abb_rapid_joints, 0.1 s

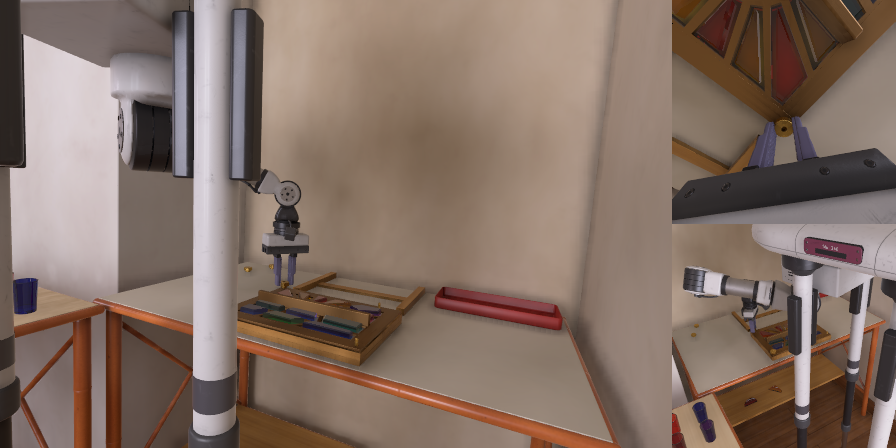R joints -45 104 112 121 89 64 70, 643 -74 51, 1 0 -100, -60 80 -1, 23. Torso joints 638. Base. Camera -271 -353 297, 98 16 -10, 17 -98 6
MoveAbsJ [-45.1,103.8,112.2,120.8,89.2,63.8,70.2], vmax, fine, tool0;
g_MoveTo 23.3;
Set_torso [637.6];
Set_base [0.0,0.0,0.0];

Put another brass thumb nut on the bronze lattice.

MoveAbsJ [-45.3,103.6,112.2,120.8,89.4,63.8,99.9], vmax, fine, tool0;
g_MoveTo 0.0;
Set_base [-0.1,-0.3,0.0];
